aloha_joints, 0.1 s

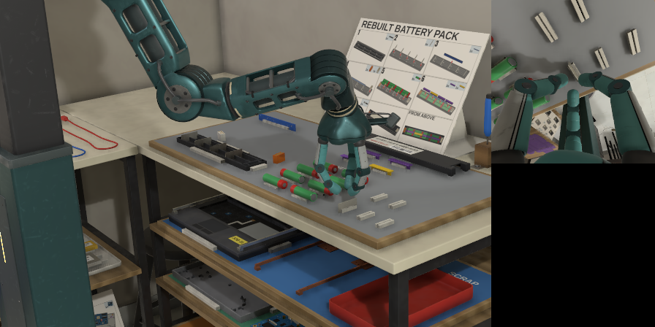R joints 51 18 87 40 -95 108, 394 -278 63, 0 0 -100, -88 -48 0, 18, tips 0 -17 152, 15 9 152, -15 9 152. Torso joints 777. Base. Camera -549 -1343 594, 53 79 -32, 81 -58 -6
[0.895, 0.315, 1.527, 0.692, -1.666, 1.877, 0.12, 0.000, -0.017, 0.152, 0.015, 0.009, 0.152, -0.015, 0.009, 0.152, 0.777, 0.000, 0.000, 0.000]

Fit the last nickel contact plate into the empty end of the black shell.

[0.894, 0.313, 1.519, 0.691, -1.658, 1.870, 0.12, 0.000, -0.018, 0.152, 0.015, 0.009, 0.152, -0.015, 0.008, 0.153, 0.776, 0.000, 0.000, 0.000]
